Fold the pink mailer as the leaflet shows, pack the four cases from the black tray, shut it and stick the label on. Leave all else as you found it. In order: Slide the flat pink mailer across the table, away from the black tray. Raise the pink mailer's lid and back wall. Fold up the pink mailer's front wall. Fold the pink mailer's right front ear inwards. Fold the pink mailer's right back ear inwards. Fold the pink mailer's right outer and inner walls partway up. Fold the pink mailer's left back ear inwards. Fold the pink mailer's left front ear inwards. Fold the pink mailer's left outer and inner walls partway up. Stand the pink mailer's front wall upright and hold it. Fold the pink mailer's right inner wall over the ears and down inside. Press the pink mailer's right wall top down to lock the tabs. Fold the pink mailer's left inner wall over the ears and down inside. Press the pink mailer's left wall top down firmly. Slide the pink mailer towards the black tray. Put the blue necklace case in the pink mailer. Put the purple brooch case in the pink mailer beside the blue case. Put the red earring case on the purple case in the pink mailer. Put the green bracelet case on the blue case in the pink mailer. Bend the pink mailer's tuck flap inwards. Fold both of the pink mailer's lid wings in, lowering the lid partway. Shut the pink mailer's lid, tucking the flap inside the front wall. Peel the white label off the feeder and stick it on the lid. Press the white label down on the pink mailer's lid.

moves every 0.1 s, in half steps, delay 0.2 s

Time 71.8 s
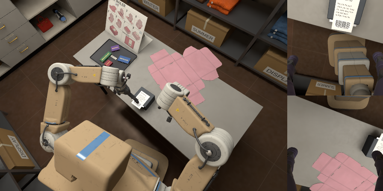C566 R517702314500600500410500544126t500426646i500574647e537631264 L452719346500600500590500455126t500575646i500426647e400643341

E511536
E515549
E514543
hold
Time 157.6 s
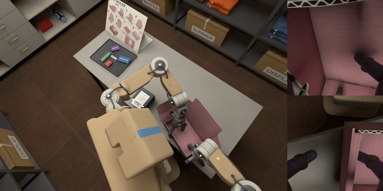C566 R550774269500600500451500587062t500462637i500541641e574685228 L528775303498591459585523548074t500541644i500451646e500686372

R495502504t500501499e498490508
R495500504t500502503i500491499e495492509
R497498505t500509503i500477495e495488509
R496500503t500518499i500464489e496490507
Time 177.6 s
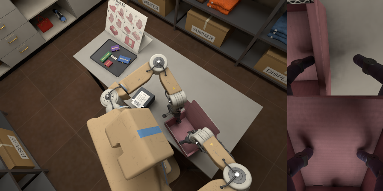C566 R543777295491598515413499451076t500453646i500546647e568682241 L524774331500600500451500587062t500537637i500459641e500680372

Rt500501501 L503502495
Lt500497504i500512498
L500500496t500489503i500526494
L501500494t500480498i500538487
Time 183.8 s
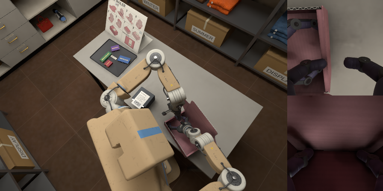C566 R528778324468576557413500451076t500454646i500546646e569702237 L523764332500600500451500587026t500522630i500479629e497670372

L495520504i500499505
Li500497507
Li500496509
Li500495510
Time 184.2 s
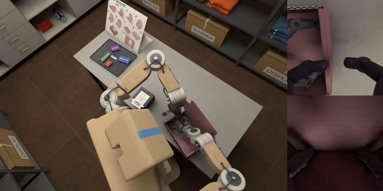C566 R528778324468576557413500451076t500453646i500546646e569702237 L524765331501600499451501587024t500521630i500481625e497672372

Li500495511
Li500494511
Li500493511
L494514508i500492512
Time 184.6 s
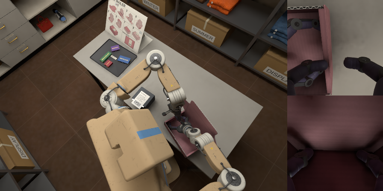C566 R528778324468576557413500451076t500453646i500546646e569702237 L524765331501600499451502587023t500521630i500482626e497672373

Ri500499502 L494508508i500491512
L495502506i500491512
L495496506i500490511
L495492504
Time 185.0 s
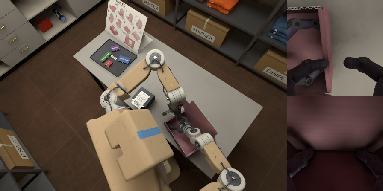C566 R528778324468576557413499451076t500453646i500546647e569702237 L524764331501600499451502587024t500521630i500481630e497671373

L496500503
L497510501i500492504
L498518499i500492502
Rt500498500i500499501 L497524501
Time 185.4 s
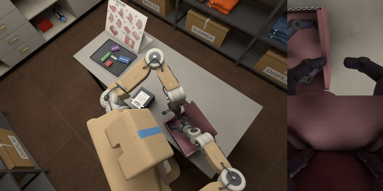C566 R528778324468576556413499451076t500454646i500546647e569702237 L523762332500600499451501587026t500521630i500479635e497670373

L496528503i500491503
L495530504
hold
L495522506i500489510
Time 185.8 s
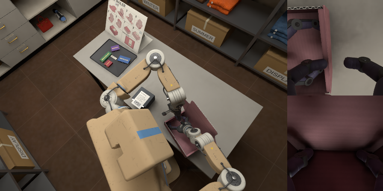C566 R528778324468576556413499451076t500453646i500546647e569702237 L524764331501600499451502587025t500522630i500481628e497671373

Ri500499500 Li500488511
Li500488512
L493518505i500487513
L493510505i500486514
Ri500499501 L493500505
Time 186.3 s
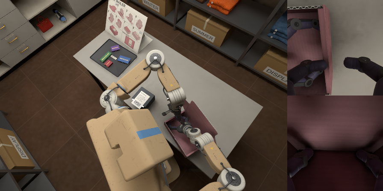C566 R528778324468576557413499451076t500453646i500546646e569702237 L524765331501600498452502587025t500521630i500480626e497672373

Rt500498501 L495492504i500487512
L496492503
L498500499
L496510498i500491504
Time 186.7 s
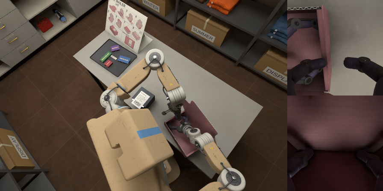C566 R528778324468576557413500451076t500453646i500546646e569702237 L523763332501600499451501587027t500521630i500478633e497670373

L496518498i500492503
L496524498i500492503
L496530500i500492504
Ri500498502 L495536502
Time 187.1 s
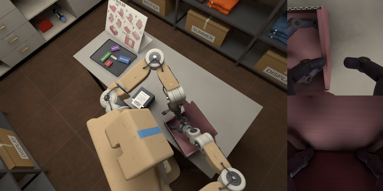C566 R528778324469576557413500452076t500454646i500546646e569702237 L524763332501600499451501587028t500522630i500477633e497671373

Rt500498500 L493532505
R497514501i500499502
Li500488513
Li500487513
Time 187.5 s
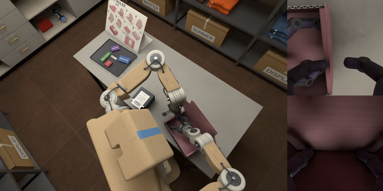C566 R528778324468576557413500451076t500453646i500546647e569702237 L524765331501600498451502587025t500522630i500480625e497673373

L492520507i500487514
L492512507e507500490
L492502507i500488514
L493490505
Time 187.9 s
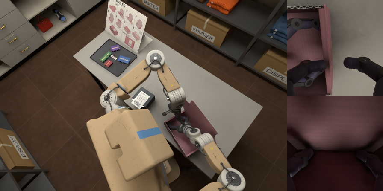C566 R528778324468576557413499451076t500453646i500546647e569702237 L524765331501600498451502587025t500521630i500480626e497673373

Rt500498500i500499501 L495480502
L496470500i500491507
L496464498i500501499
L498474499i500508493
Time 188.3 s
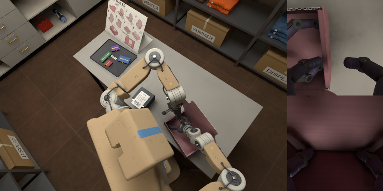C566 R528778324468576556413499451076t500454646i500546647e569702237 L523761332500600499451501587035t500521630i500470638e496669373

Rt500498500 Li500509492
Ri500499500 Li500506494
Li500503497
hold
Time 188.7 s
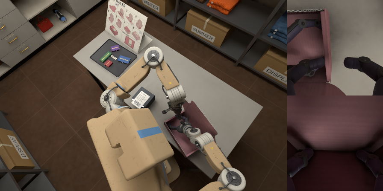C566 R528778324468576556413499451076t500453646i500546647e569702237 L523757332500600500451500587028t500522630i500477632e495666372

Ri500499501
Rt500499500 L496500503
L495500504
hold
L497500501
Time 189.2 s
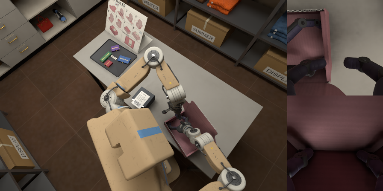C566 R528778324468576557413500451076t500453646i500546646e569702237 L523757332500600500451500587026t500521630i500479631e495666373

hold
hold
R500500496 L489490512496526495500
R502484492t500499501 L481484524493550492500
R504456488 L475480530492560489500
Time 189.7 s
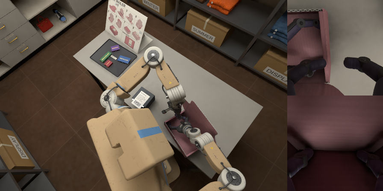C566 R528778324468576557413500451076t500453646i500546646e569702237 L523758332500600500451500587026t500521630i500479631e495666373

R506430480t500501500 L476480528492560489500
R513418466i500501500 L478480525492560489500e443496545
R523412456 L477480527492560489500e440498541
R527422444498500499500i500501499 L476482528492558489500e437502539
